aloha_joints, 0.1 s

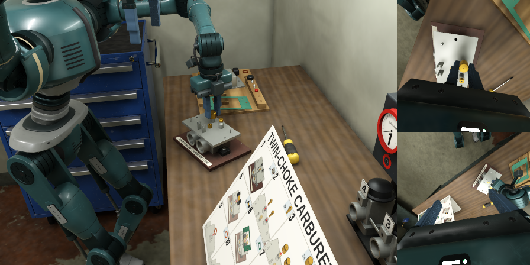R joints 148 31 -115 92 -42 98 -127, 389 -148 411, 0 0 -100, 0 100 0, 110. L joints 94 18 -100 85 -85 82 -159, 484 41 102, 0 1 -100, 72 69 1, 21. Torso joints 419. Base. Camera 738 -925 674, -25 80 -54, 96 26 -5
[1.644, 0.308, -1.745, 1.491, -1.491, 1.438, -2.779, 0.19, 2.584, 0.550, -2.014, 1.614, -0.740, 1.714, -2.214, 1.00, 0.419, 0.000, 0.000, 0.000]

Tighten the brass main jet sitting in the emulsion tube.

[1.641, 0.310, -1.741, 1.493, -1.496, 1.440, -2.880, 0.14, 2.584, 0.549, -2.014, 1.614, -0.740, 1.714, -2.214, 1.00, 0.419, 0.000, 0.000, 0.000]
